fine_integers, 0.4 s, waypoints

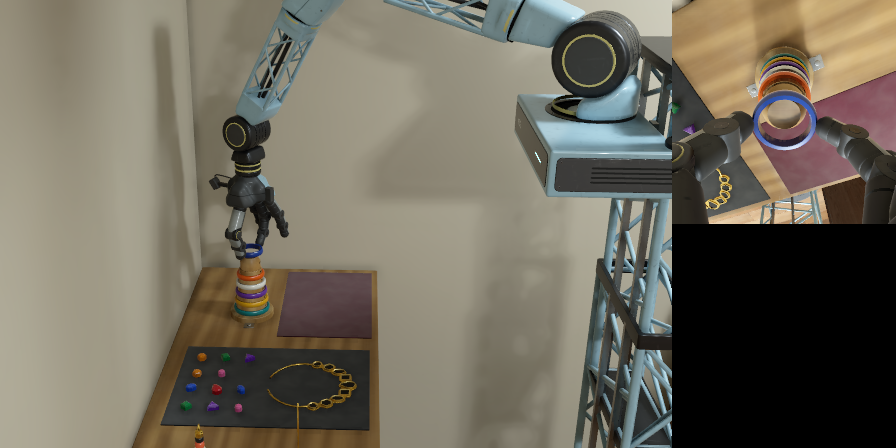R 731 -329 182, 0 0 -100, -45 -89 0, 55, tips 0 -39 176, 30 103 172, 0 39 178, -30 103 172. Camera 472 1618 1059, 3 -92 -39, -100 -3 0
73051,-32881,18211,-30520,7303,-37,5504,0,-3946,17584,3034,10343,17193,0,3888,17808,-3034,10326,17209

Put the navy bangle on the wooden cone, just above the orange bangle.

73164,-32874,16262,-30522,7306,-55,4007,0,-3544,17524,3034,10305,17214,0,3245,17721,-3034,10288,17229
